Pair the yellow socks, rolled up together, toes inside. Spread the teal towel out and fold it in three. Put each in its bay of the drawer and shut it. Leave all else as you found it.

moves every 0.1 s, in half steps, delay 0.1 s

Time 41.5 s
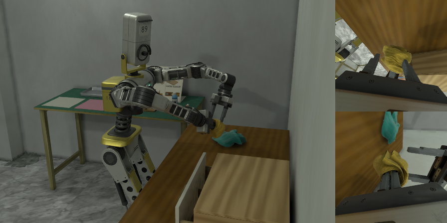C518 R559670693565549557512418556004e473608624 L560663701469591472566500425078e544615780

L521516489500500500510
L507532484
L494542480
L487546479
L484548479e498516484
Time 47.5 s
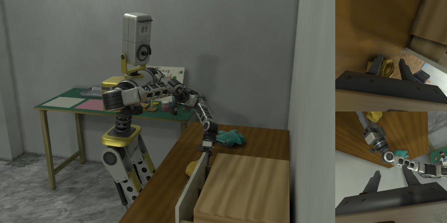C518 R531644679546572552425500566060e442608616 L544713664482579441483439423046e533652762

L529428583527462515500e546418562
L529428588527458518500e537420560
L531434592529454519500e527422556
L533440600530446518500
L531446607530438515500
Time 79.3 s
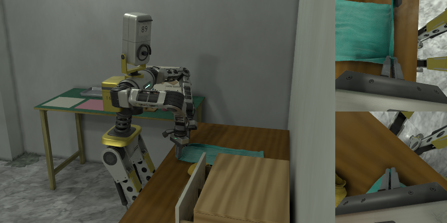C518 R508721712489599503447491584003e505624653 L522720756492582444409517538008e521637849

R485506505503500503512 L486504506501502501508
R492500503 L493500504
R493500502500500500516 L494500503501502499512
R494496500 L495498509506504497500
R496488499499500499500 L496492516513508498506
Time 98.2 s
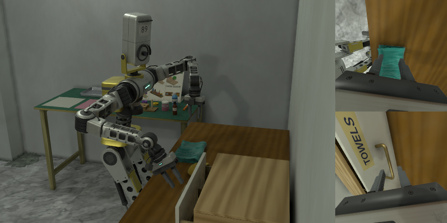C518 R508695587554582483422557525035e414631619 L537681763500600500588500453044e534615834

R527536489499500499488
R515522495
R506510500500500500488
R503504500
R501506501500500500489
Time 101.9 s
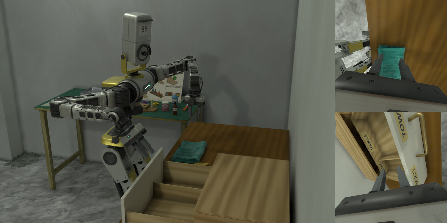C518 R485666609566572479438568539031e381626642 L537681763500600500588500453044e533615834

R621500540505512477503e576516423 Le500498500
R620504545508516480500e591520421
R613510549514522485516
R595522560523536499500
R573534569533550512531
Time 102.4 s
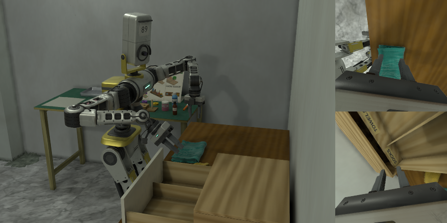C518 R516668621573563474456572553031e409628620 L537681763500600500588500453044e534615834

R547540575539558523500
R528546576542560529517
R518548577543560533500
R516546579545560534515e637482509
R516544582545560534500
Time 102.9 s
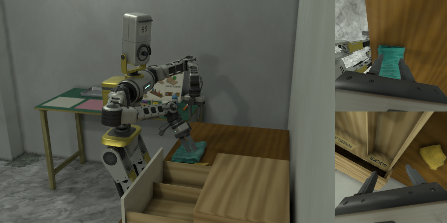C518 R526678639543585470479542588078e444624614 L537681763500600500588500453044e534615834

R518542580541558533511
R515538575538552530500
R512530563535544524506
R510522548525534518500
R508516532516522512500
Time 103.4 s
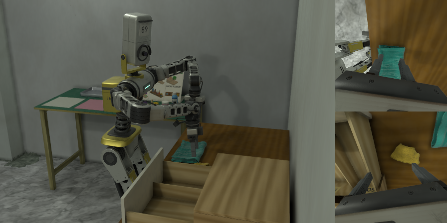C518 R530689661504600495523504597110e472626621 L537681763500600500588500453044e534615834

R505508518509512505500
R502502507504504501500
R500500500
hold
R500502500
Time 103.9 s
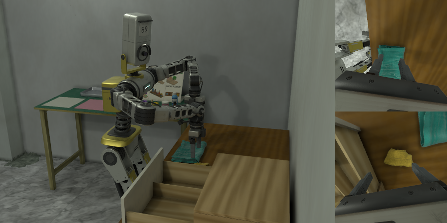C518 R531691664500600500531500595110e473627622 L537681763500600500588500453044e534615834

R502516507500508500500
R506532514500518500500
R509548520500526500500
R509556525499530499500e524520515
R508562527499532499500e529520519
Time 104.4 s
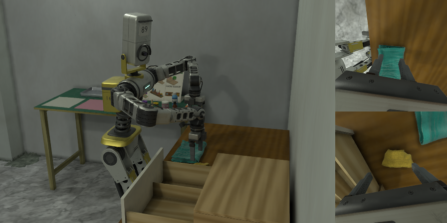C518 R532699667499600500544500590110e477630624 L537681763500600500588500453044e534615834

R509564525500530500500
R506560517500522500500
R503556508501512499500
R502552504
R500550500
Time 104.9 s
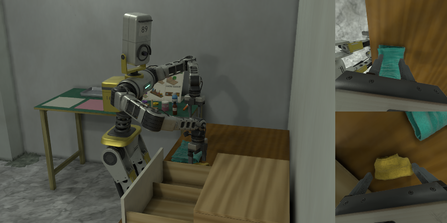C518 R534715672500600500561500579110e482638628 L537681763500600500588500453044e534615834

R500544500
R500536500500500500490
R500520500500500500490
R500506500500500500490
R499502499500500500490
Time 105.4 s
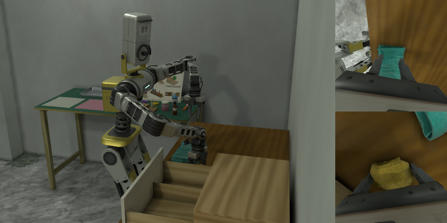C518 R534723672500600500561500579091e482642629 L537681763500600500588500453044e534615834

R499500499500500500490
R499500499499500501490
R500498500499500501490
R500498500500500500490
R500498500500500500490
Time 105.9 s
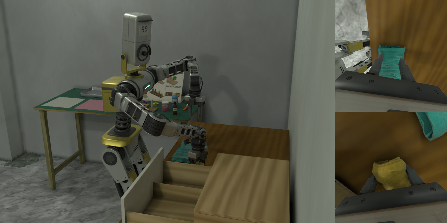C518 R534723672500600500561500579070e482641629 L537681763500600500588500453044e534615834

R500498500500500500490
R500492500500500500490
R500472500500500500490
R501446499500500500490
R501420499500500500490e497456489
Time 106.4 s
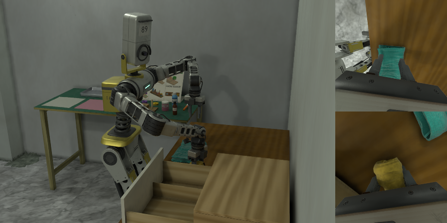C518 R534719672500600500561500579041e482639628 L537681763500600500588500453044e534615834

R500402500500500500490
R497394494500500500490
R494396483500496500490
R486416454501490501490
R475440424500486503500
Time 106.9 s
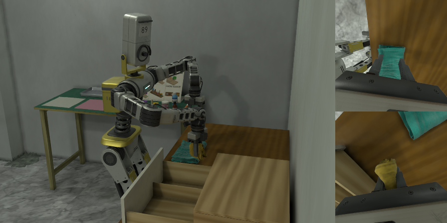C518 R533693669501600500559500581022e476627623 L537681763500600500588500453044e533615834

R466468402499482501500e425482465 L500500500
R464486392500480500500e420490468
R463496388500478500503e420498474
R463498388500478500500e427504481
R463498391500478500497e433502486
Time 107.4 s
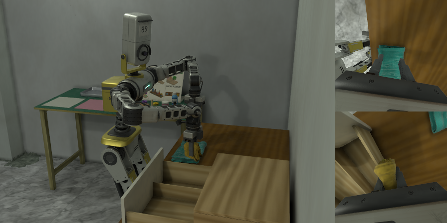C518 R525686645500600500546500589025e459625616 L537681763500600500588500453044e533615835

R466506396499480501500e445502492
R472530416499484501500
R481556441500488500500
R489572468
R495576487
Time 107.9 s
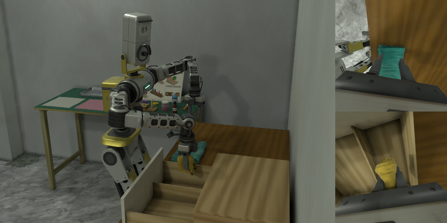C518 R517692621500600501531499595022e446627614 L537681763500600500588500453044e533615835

R500566500
R501552501
R500528500
R500510500
hold
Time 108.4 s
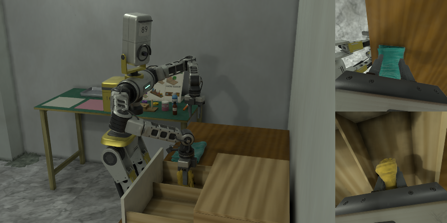C518 R517707619500600501531499595022e448631614 L537681763500600500588500453044e533615835

hold
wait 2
R500502500
R500520500
R500540500
R500546500
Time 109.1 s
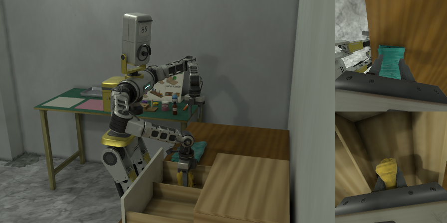C518 R517712620500600501531499595022e449632615 L537681763500600500588500453044e533615835

R500540500499498499518
R500522500
R500506500500500500535
R500500500
R500496500500500500540
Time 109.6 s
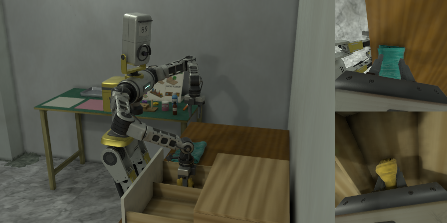C518 R517717619500600500531500595029e450634615 L537681763500600500588500453044e533615834

R500484500500500500536e499488499
R501468499
R500446500
R500426500
R500412500
